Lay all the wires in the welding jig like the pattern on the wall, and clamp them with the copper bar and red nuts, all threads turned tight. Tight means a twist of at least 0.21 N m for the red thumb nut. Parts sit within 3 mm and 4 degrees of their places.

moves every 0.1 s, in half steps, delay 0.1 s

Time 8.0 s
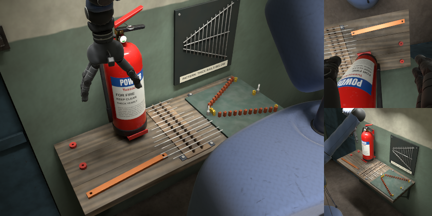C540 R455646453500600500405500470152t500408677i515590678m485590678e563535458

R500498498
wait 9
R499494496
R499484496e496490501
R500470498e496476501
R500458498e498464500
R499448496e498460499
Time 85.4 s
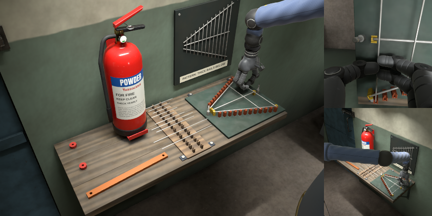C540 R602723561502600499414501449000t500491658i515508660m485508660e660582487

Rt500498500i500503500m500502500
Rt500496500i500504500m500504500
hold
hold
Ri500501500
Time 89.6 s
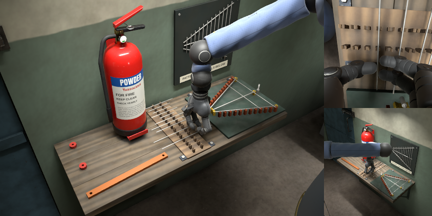C540 R534723483501600500449501586003t500486658i515512660m485512660e628585496

R501512498
R501506498
hold
R501498498
Rt500504500i500496500m500496500
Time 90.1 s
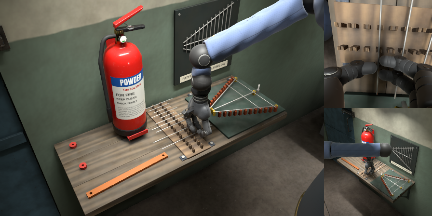C540 R535726483501600500449500586003t500486658i515512660m485512660e627586497

Rt500505500i500495500m500495500
hold
Rt500501500i500499500m500499500
Rt500502498i500498499m500498499
Rt500505497i500497498m500497498
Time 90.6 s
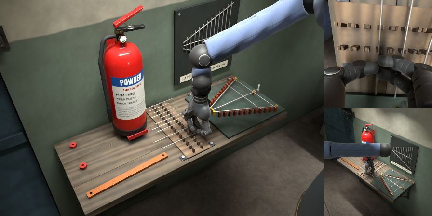C540 R535726483501600500449500586000t500490659i515508660m485508660e627586497

Ri500496498m500496498
Rt500506497
R501492498i500495498m500495498
R501486498
R500478498
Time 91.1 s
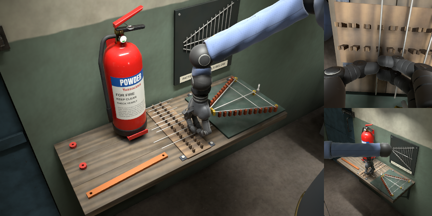C540 R535725483501600500449500586000t500491659i515508660m485508660e627586497

R502472500500498500500m500495497
R508470506500490500500
R516470517500482500500
R528472528500474500500
R533476535500466500500
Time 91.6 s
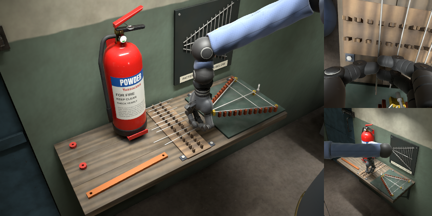C540 R537719485501600500441500581000t500491659i515508660m485508660e631585496

R542478543500462500500
R547480550500462500500
R554482559500462498500
R555486565500460500500
R558490568500460500500
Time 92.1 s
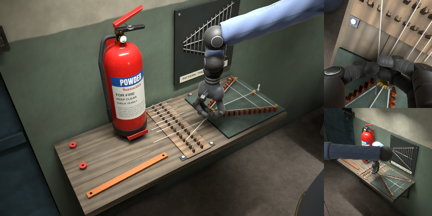C540 R547715497501600500419501559000t500491659i515508660m485508660e644583493

R563492571500462500500
R562494575502462500500
R562496577502460500500
R564498577500460500500
R564500577500460500500
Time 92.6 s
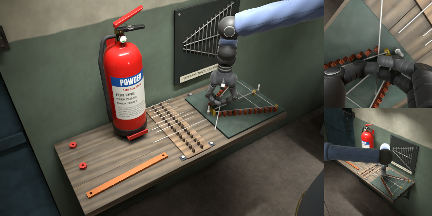C540 R563714517501600499404501527000t500491659i515508660m485508660e656582489

R562504575502462500500
R560504576502462500500
R557506572500460500500
R554506569500460500500
R549506564502460500500
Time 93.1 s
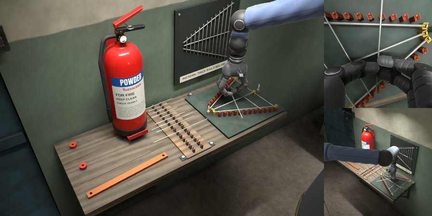C540 R580716539501600498401501488000t500491659i515508660m485508660e661581487

R547508558502462500500
R541508550502462500500
R533508543502464500500
R525506533500470500500
R520506524500476498500
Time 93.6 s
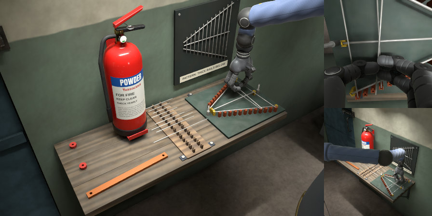C540 R591719553501600499410500456000t500491659i515508660m485508660e660581487

R511502512502486500500
R505498503
hold
hold
R503504495500500498500
